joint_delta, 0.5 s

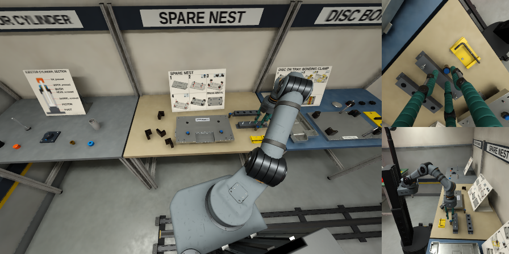R joints 68 -24 53 73 -17 63 -138, 450 -468 78, 1 0 -100, -97 24 -1, 39. Torso joints 819. Base. Head -17 52. Camera 12 147 786, 59 -18 -78, -29 -96 0

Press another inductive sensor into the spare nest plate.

R503494527521512444538500 B500500500
